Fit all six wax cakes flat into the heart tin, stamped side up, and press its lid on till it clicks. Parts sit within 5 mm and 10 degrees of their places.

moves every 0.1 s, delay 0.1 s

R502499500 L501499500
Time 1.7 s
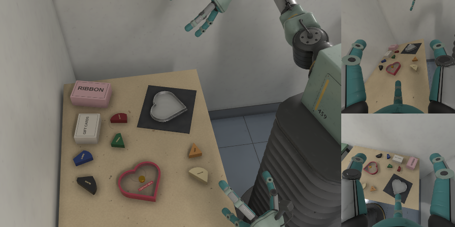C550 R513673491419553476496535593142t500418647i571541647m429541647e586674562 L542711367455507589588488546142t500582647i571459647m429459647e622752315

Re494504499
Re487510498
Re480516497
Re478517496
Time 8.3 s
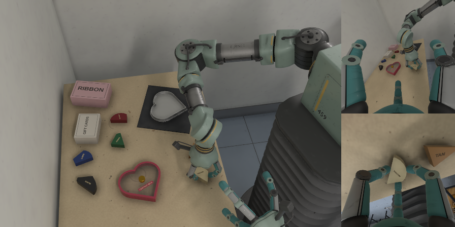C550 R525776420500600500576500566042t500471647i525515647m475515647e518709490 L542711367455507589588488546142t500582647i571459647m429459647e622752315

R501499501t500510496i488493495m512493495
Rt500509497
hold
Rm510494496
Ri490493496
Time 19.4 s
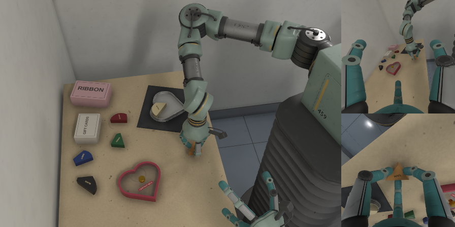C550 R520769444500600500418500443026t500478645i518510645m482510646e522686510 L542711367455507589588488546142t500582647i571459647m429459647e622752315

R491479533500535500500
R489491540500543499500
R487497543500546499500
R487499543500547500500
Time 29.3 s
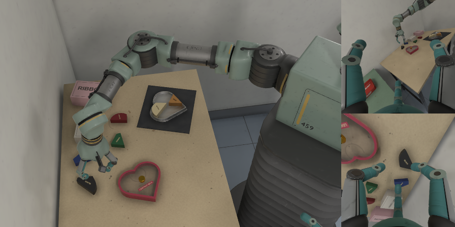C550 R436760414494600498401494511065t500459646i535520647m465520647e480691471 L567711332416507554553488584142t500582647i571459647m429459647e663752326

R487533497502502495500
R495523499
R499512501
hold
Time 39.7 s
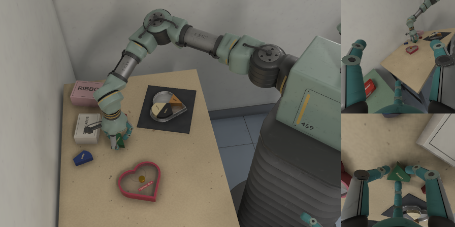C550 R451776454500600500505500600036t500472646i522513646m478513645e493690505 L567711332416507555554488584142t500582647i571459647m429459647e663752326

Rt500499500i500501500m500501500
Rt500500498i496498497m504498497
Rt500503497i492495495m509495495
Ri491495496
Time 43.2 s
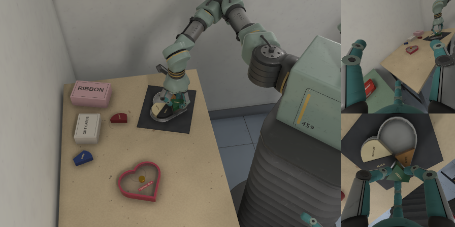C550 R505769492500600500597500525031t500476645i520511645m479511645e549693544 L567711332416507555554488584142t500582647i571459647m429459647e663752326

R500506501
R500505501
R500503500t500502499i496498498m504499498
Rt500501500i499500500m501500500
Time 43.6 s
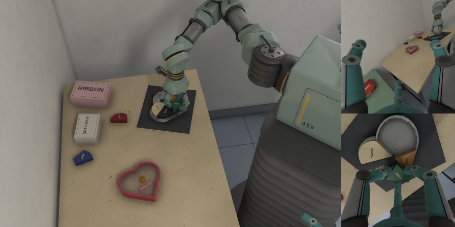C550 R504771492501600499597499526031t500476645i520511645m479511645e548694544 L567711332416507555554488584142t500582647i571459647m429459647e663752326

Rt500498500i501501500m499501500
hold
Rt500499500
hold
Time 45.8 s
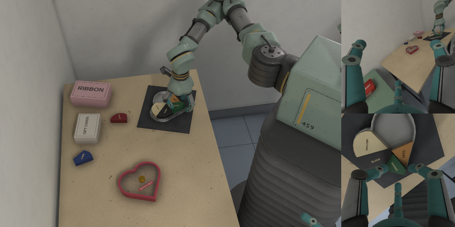C550 R510770490501600500597499526052t500466647i529517646m470517646e551694545 L567711332416507555554488584142t500582647i571459647m429459647e663752326

R503500494e494503498
R499500496
R497499496
R497500497
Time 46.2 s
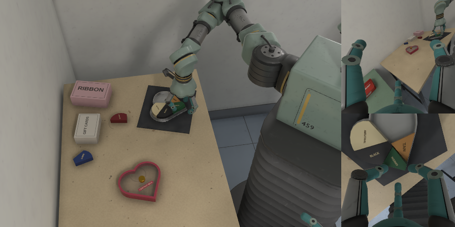C550 R511770488501600500597499525052t500466647i529517646m470517646e549695544 L567711332416507555554488584142t500582647i571459647m429459647e663752326

R498500498
R499501499
R500501500
R501501500
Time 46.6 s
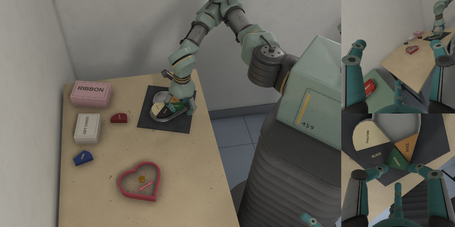C550 R510770487501600500597499526052t500466647i529517646m470517646e548695544 L567711332416507555554488584142t500582647i571459647m429459647e663752326

hold
hold
Ri500499500
hold
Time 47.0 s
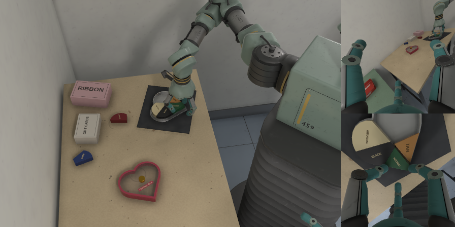C550 R510771487501600500597499526052t500466647i529518646m470517646e548695544 L567711332416507555554488584142t500582647i571459647m429459647e663752326

hold
R501500501i500498500
R501501501
hold
hold
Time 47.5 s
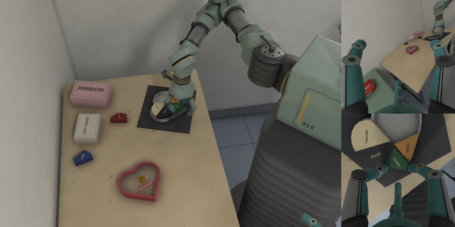C550 R510771487501600500597499526052t500466647i530517647m470517646e548695544 L567711332416507555554488584142t500582647i571459647m429459647e663752326

R501495500
R502492501
R502492501
R502494501i499500500
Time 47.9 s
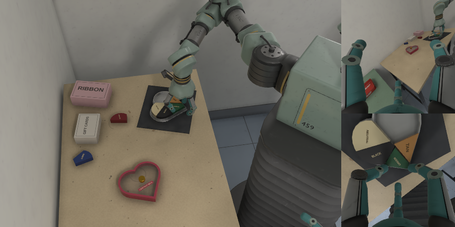C550 R510770487501600500597499525052t500466647i530516647m470517646e548695544 L567711332416507555554488584142t500582647i571459647m429459647e663752326

Ri500501500
hold
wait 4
R501500500
hold
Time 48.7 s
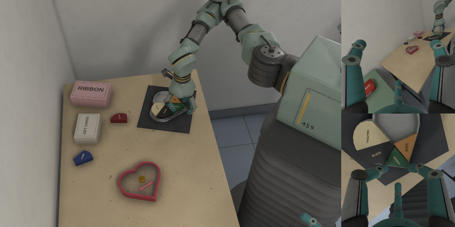C550 R510770487501600500597499526052t500466647i530517647m470517646e548694544 L567711332416507555554488584142t500582647i571459647m429459647e663752326

hold
hold
hold
R500491500t500499500
R498483499t500496500i503502500m497502500
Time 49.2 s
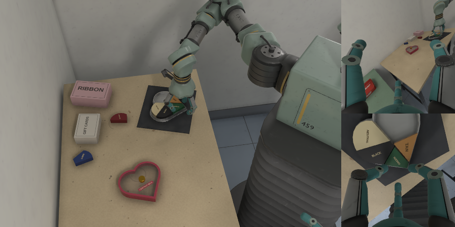C550 R510769487501600500597499526052t500466647i530517647m470517646e548694544 L567711332416507555554488584142t500582647i571459647m429459647e663752326

R487472492500503500500t500496500e484492496
R473467484500506500500i503502500e468496490
R453474473500510500500e445502480
R438484464500513500500e431503472
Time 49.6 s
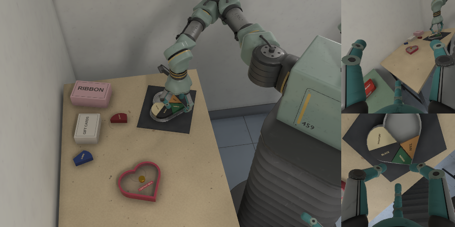C550 R500760482501600500598499519059t500462647i533519647m467519646e541692542 L568711332416507554554488584142t500582647i571459647m429459647e663752326

R430494459500515500500e423505461
R426497456500516501500e426503457
R427498457501516501500e431499453
R427498457501516501500e435496448
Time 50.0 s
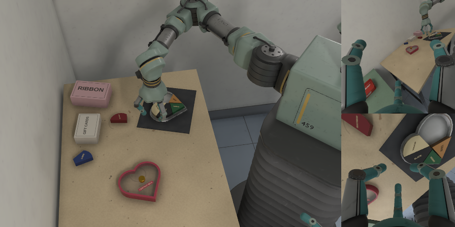C550 R479760470501600500600499503060t500462647i533519647m467519646e516693529 L567711332416507555554488584142t500582647i571459647m429459647e663752326

R427498457500516501500
R426498457500516501500
R426498457500516501500
R426498457500515502500
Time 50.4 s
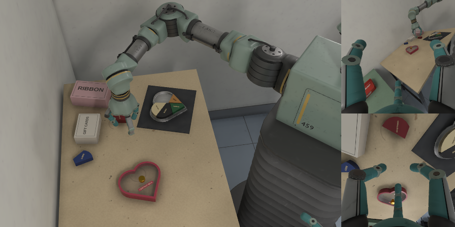C550 R451760455501600500599499483060t500462647i533519647m467519646e497690511 L567711332416507554553488584142t500582647i571459647m429459647e663752326

R426499457500515502500
R429502458500515502500
R439513464500513501500
R454525473500510501500
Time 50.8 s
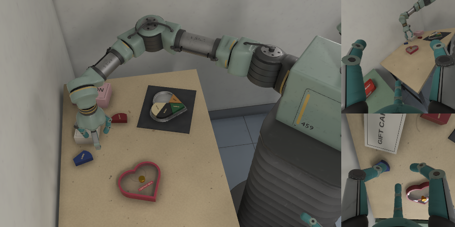C550 R429762441501600500595499468060t500462647i533519647m467519646e484687487 L567711332416507554553488584142t500582647i571459647m429459647e663752326

R472531485500506501500
R487527494
R496517499
R501507501500501501500
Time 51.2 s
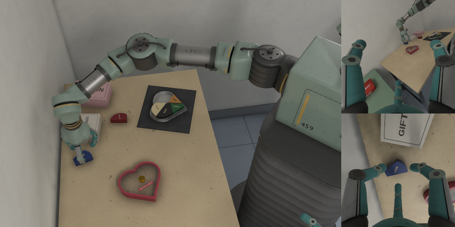C550 R423770439501600500593500464060t500462647i533519647m467519646e480691475 L567711332416507554554488584142t500582647i571459647m429459647e663752326

hold
hold
hold
hold
hold
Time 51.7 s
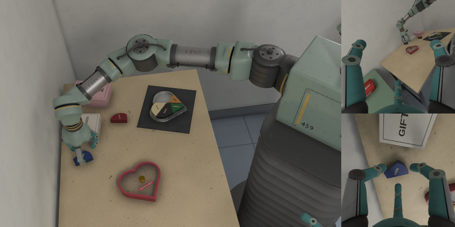C550 R423771439500600500593500464060t500462647i533519647m467519646e481691475 L567711332416507555554488584142t500582647i571459647m429459647e663752326

hold
hold
R502497500
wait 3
R502503501t500501500i499499500m501499500
R502509501500501500500t500504500i496498500m503498500
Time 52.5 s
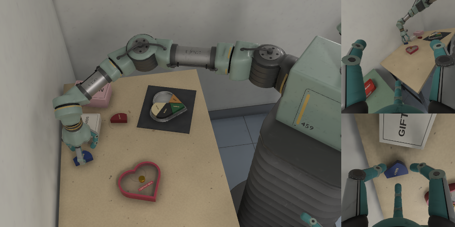C550 R423771439500600500593500463059t500463647i533519647m468518646e481691475 L567711332416507555554488584142t500582647i571459647m429459647e663752326

R502513501t500503499i496498499
R502514501t500506499i492495498m508496498
R502509501t500501500i499499500m501499500
Rt500504500i496497499m505498499
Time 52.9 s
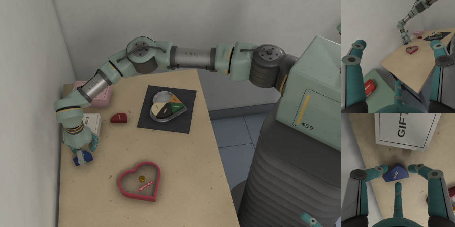C550 R423776439500600500593500463047t500467646i527515645m473516645e480693474 L567711332416507555554488584142t500582647i571459647m429459647e663752326

Rt500499501i502501501m498501501
Rt500503501i498499501m502499501
Rt500510500i491495501m508495501
Rt500512500m510494500
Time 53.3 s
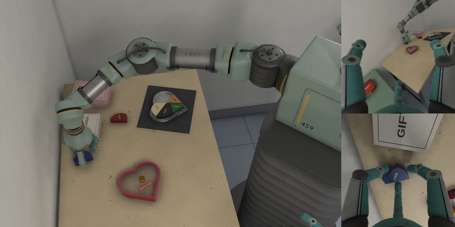C550 R424776439500600500593500463043t500471647i526514647m475515647e480693474 L567711332416507555554488584142t500582647i571459647m429459647e663752326

Rt500503499i496498499m504498499
Rt500505497i494497496m507496496
Rt500508496i490494494m511493494
hold
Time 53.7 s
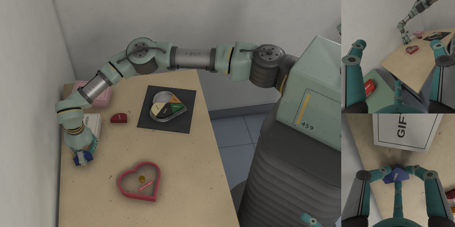C550 R424776439500600500593500463035t500474646i522512646m478513646e480693474 L567711332416507555554488584142t500582647i571459647m429459647e663752326

Ri491495497
Ri491496497m510494496
hold
hold
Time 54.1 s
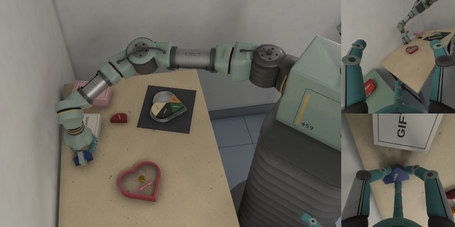C550 R424776439500600500593500463035t500475646i522512646m478513646e480693474 L567711332416507555554488584142t500582647i571459647m429459647e663752326

R501491500e499493496
R502482500e500489500
R504465503500497501500
R509452508500493500500
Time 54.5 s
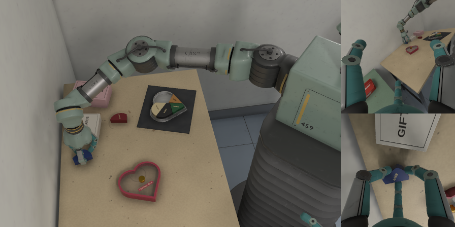C550 R424772439500600500593500463035t500475646i522512646m478513646e481690475 L567711332416507555554488584142t500582647i571459647m429459647e663752326

R521450520500481500500
R533457532500469500500
R543473543500458500500
R547486547500453500500
